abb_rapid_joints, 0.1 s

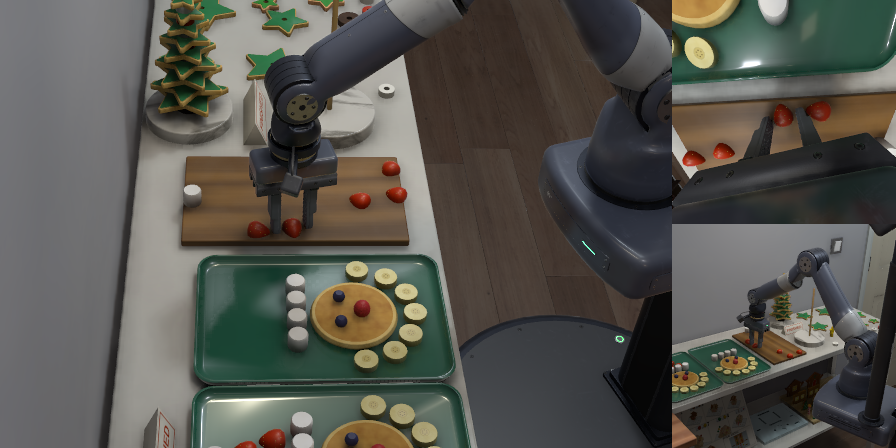R joints 7 50 74 0 57 -92, 579 -59 26, 0 0 -100, 100 -8 0, 35. Torso joints 505. Base. Camera 987 1022 1081, -30 -68 -68, -93 36 5
MoveAbsJ [6.6,49.6,73.7,0.1,56.9,-92.3], vmax, fine, tool0;
g_MoveTo 35.4;
Set_torso [505.3];
Set_base [0.0,0.0,0.0];

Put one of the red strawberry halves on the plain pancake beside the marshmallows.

MoveAbsJ [6.7,49.5,73.7,0.1,57.0,-92.3], vmax, fine, tool0;
g_MoveTo 25.4;
